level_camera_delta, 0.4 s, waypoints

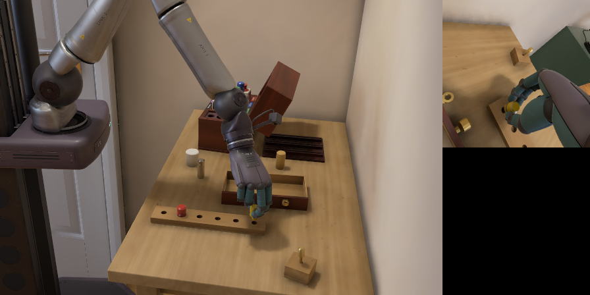R 94 611 911, 0 100 0, 41 0 -91, 15, tips 15 30 124, 24 60 125, 7 60 125, -10 40 59, -21 40 53. Base. Camera 667, 1 45 89, 100 -3 0

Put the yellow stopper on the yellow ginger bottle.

R500499500500500500485t501513496i499494498m499493497r499502497l500502498 B500500500
